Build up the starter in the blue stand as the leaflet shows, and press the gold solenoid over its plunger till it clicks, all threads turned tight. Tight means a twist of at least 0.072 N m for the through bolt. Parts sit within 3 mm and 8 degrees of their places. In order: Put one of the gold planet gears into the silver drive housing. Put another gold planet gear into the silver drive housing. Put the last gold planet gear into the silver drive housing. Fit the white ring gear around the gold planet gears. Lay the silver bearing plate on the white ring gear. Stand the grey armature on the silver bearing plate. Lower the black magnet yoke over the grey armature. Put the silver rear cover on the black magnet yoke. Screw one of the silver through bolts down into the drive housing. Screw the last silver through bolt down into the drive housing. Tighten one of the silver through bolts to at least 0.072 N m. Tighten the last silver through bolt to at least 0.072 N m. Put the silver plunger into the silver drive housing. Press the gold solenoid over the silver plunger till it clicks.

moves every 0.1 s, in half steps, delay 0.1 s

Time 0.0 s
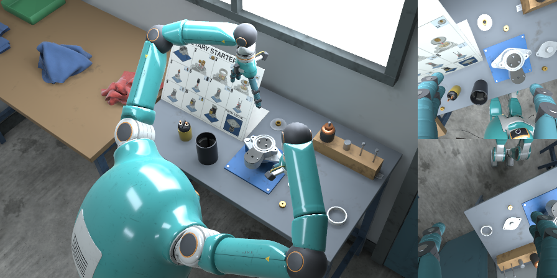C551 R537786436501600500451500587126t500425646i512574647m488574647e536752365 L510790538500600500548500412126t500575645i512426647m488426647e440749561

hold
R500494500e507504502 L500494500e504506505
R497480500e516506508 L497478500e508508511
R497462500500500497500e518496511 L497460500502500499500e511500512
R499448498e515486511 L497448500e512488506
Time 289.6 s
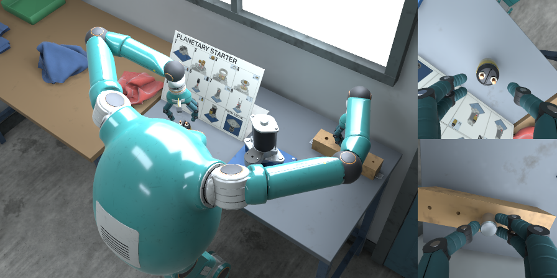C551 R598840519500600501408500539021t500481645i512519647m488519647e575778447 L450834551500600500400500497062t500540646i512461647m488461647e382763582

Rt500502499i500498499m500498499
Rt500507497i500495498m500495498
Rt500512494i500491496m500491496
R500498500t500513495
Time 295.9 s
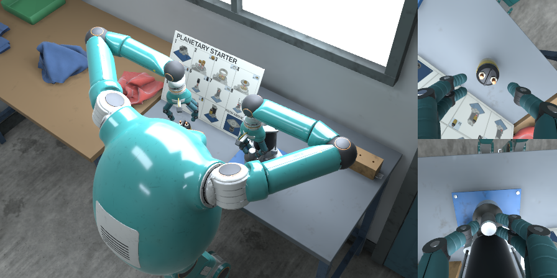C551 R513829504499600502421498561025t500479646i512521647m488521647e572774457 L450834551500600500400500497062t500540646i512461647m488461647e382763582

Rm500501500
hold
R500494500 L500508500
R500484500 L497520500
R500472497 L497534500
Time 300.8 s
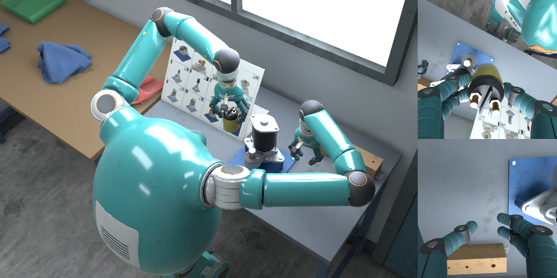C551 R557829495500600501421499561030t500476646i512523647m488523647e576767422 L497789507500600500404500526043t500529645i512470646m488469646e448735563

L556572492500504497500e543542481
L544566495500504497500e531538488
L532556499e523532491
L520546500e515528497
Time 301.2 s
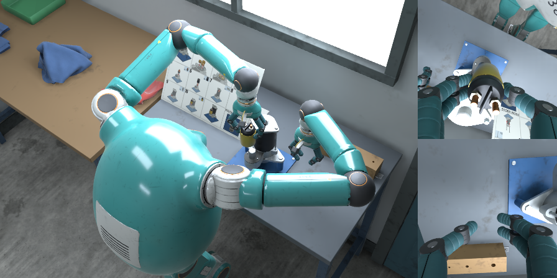C551 R557829495500600501421499561030t500476646i512523647m488523647e576767422 L510805504500600500405500530043t500529645i512470646m488469646e458744558

L511532502e509520499
L504520499500502500500e503512500
Le500504500
hold
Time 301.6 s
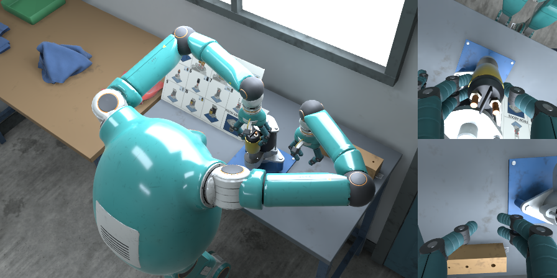C551 R557829495500600501421499561030t500476646i512523647m488523647e576767422 L513814504500600500405500531043t500529645i512470646m488469646e461749558

hold
hold
L498498501
L497498500500502497500t500466485i500529490m500529490
L496500498
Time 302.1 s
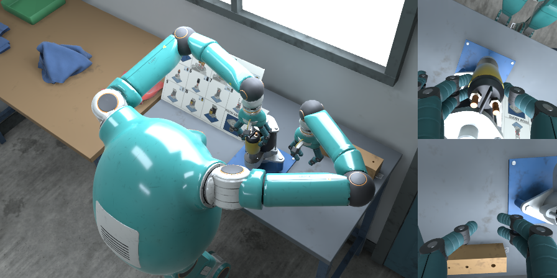C551 R557829495500600501421499561030t500476646i512523647m488523647e576767422 L513814504500600500405500531043t500529645i512470646m488469646e460749558

L496500495500502497500
L498504497
L499506498
L500508500
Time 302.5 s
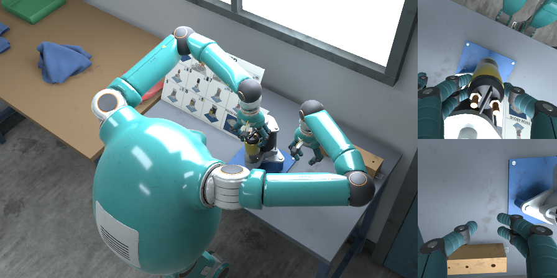C551 R556829495500600501421499561030t500476646i512523647m488523647e576767422 L512815503502600501405502533043t500530645i512470646m488469646e460749558

L500508500
L500508500
L499508498
L499508498
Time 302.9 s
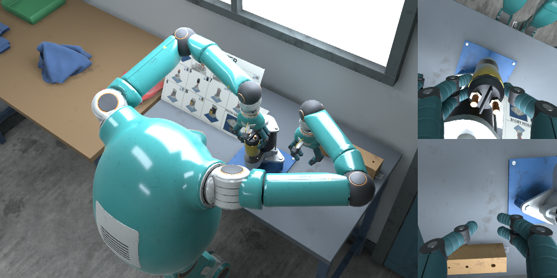C551 R556829495500600501421499561030t500476646i512523647m488523647e576767422 L512817504502600501405501532043t500530645i512470646m488469646e460751558

L500508500
L500508500
L499508498
L499508498
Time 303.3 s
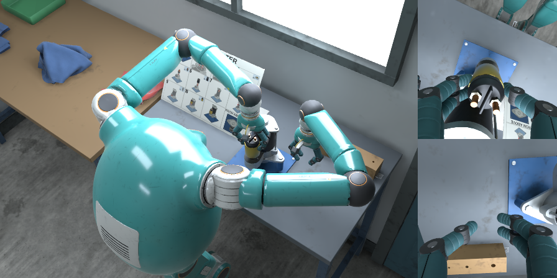C551 R557829495500600501421499561030t500476646i512523647m488523647e576767422 L512819504502600501405501532043t500530645i512470646m488469646e461752558

L499508498
L502508499
L502508499
L500508500
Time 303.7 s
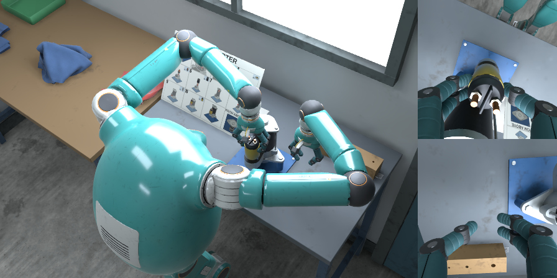C551 R557829495500600501421499561030t500476646i512523647m488523647e576767422 L512822503502600501405501533043t500530645i512470646m488469646e461753559

L499508498
L499506498
L500504500
L500502500
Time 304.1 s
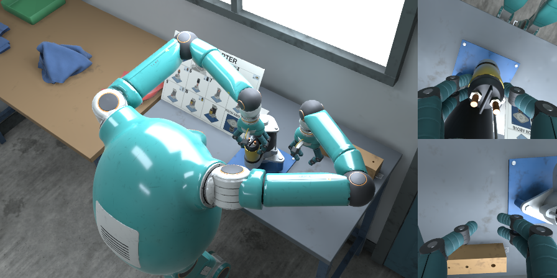C551 R557829495500600501421499561030t500476646i512523647m488523647e576767422 L512824503502600501405502533043t500530645i512470646m488469646e461755559

hold
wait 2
L499500498t500461482i500533487m500533488
L499504498t500460481i500534487m500534487
R500500500 L499508498
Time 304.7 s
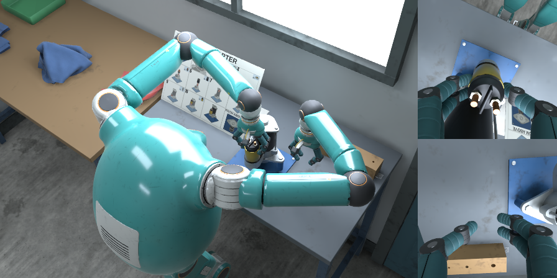C551 R557829495500600501421499561030t500476646i512523647m488523647e576767422 L512825504502600501405502533043t500529645i512470646m488469646e461755559

L499510498
L499512498
L499514498
L499516498
L499518498
L499520498
Lt500459480i500533488m500533489
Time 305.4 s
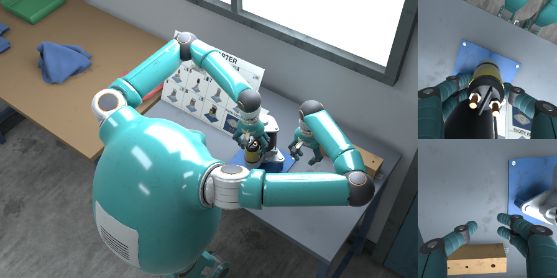C551 R556829495500600501421499561030t500476646i512523647m488523647e576767422 L512825503503600501405502532042t500529645i512471646m488470646e461756559

L500520500
hold
hold
L499522498
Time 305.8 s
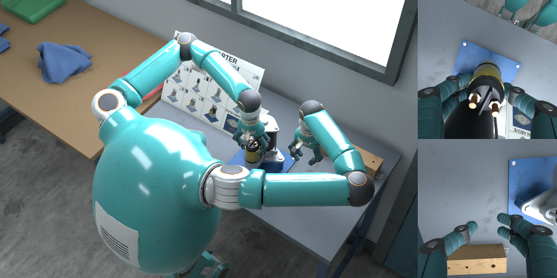C551 R556829495500600501421499561030t500476646i512523647m488523647e576767422 L512825503503600501405502532042t500529644i512471646m488470646e461756559

L499526498
L498528501
L499528498
L499532498
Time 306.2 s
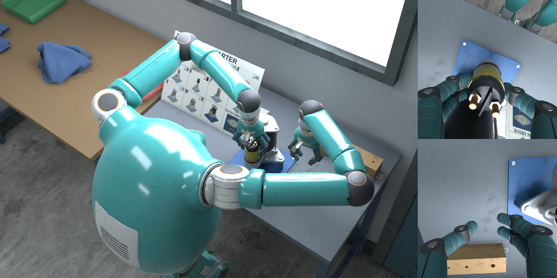C551 R556829495500600501421499561030t500476646i512523647m488523647e576767422 L512826504503600500405503532042t500529644i512471646m488470646e461756559

hold
L499532498
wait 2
L499520498
L499512498
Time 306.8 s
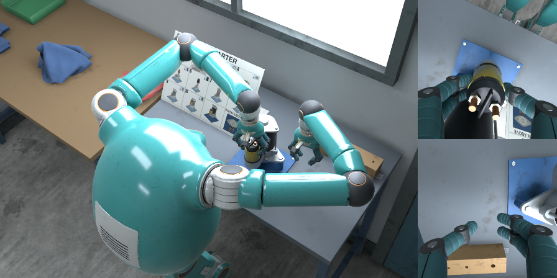C551 R556829495500600501421499561030t500476646i512523647m488523647e576767422 L512826503503600500405503532042t500529644i512471646m488470646e461756559

L499504498
L499496498
L499496498
hold
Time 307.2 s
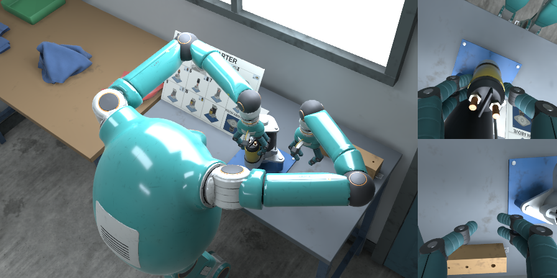C551 R557829495500600501421499561030t500476646i512523647m488523647e576767422 L512826504503600500405502532042t500529645i512471646m488470646e461756559

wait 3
L499496498
L499494498
hold
hold
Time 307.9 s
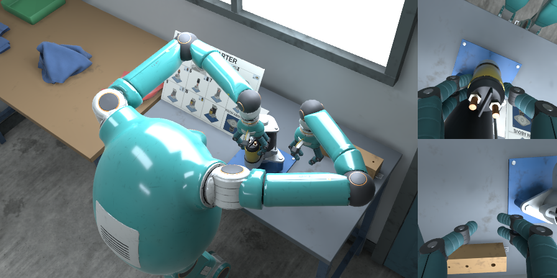C551 R557829495500600501421499561030t500476646i512523647m488523647e576767422 L512826504503600500405502532042t500529645i512471646m488470646e461756559

hold
hold
hold
L499496498500500500500
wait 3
L500500500t500474490i500521494m500521494
Lt500495499i500504500m500504500
Lt500501500i500499500m500499500
Lt500502500i500498500m500498500
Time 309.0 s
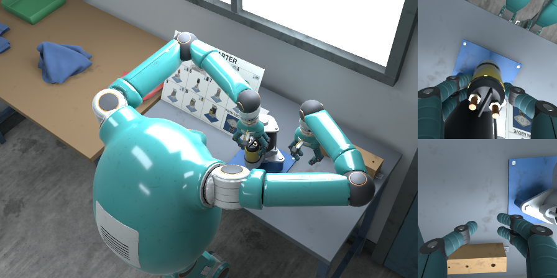C551 R556829495500600501421499561030t500476646i512523647m488523647e576767422 L512826503503600500405503532044t500531645i512470646m488469646e461756559

Lt500503500i500497500m500497500
Li500497500m500497500
hold
Lt500502500i500498500m500499500
R503500498 L500496500i500498500
R511500492 L500482500501502502500
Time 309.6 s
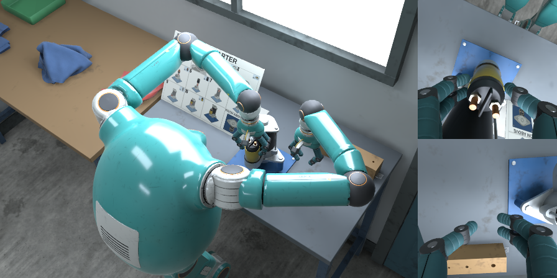C551 R557829495500600501421499561030t500476646i512523647m488523647e576767422 L512826503503600500405502532052t500535645i512466646m488465646e461756559

R523500484 L500466500t500501500
R538500470 L500452500
R542500467 L499444498
R534498472 L499438498
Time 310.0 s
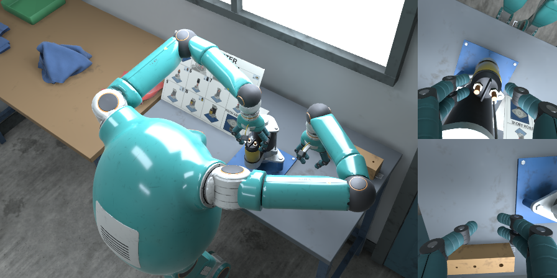C551 R563829490500600501421499561030t500476646i512523647m488523647e576765417 L512818504502600501406502533053t500536645i512465646m488465646e461753559

R520500483499500498500 L495432504
R510500493 L490418510
L477412516
L461420528498500501500
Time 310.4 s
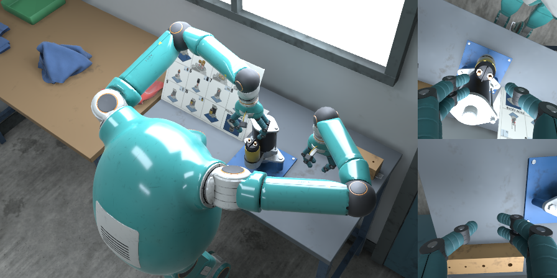C551 R567829487500600500421500561030t500476646i512523647m488523647e575764413 L510801505502600501406502533054t500536645i512465646m488465646e458745559

L445444543e442470535
L431482555e428488547
L423518561
L423544561
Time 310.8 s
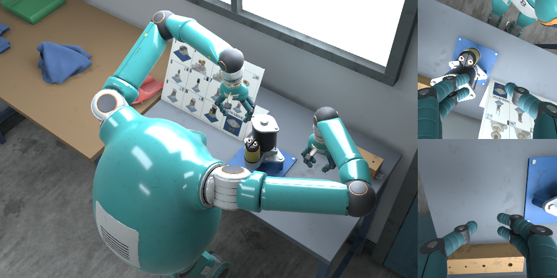C551 R566829487500600500421500561030t500476646i512523647m488523647e575764413 L498793515502600500406502533054t500536645i512465646m488465646e446739566

L426558559500500503500
L430566553
L433572551e424536535
L436576552501500502500
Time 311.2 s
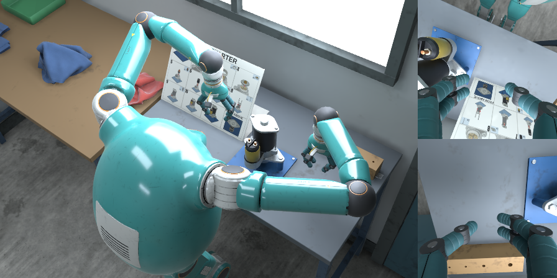C551 R566829487500600500421500561030t500476646i512523647m488523647e574764413 L482806527501600500406501533054t500536645i512465646m488465646e428747577

L441574548
L446568542501500502500
L458560533
L472542523
